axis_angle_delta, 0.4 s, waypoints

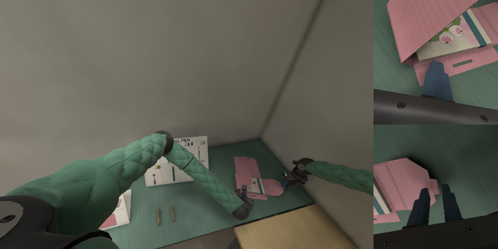R 765 -407 46, -3 12 -99, 19 -97 -12, 20. L 641 -175 16, 75 -23 -62, -29 -96 0, 0. Base. Camera 144 23 910, 73 26 -64, 33 -94 -1

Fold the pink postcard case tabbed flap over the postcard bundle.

right position: 0.2 0.2 -2.4
left position: -0.1 0.2 -1.1; rotation: 0.38 0.92 0.00 1.4
base: 0.0 0.0 0.0
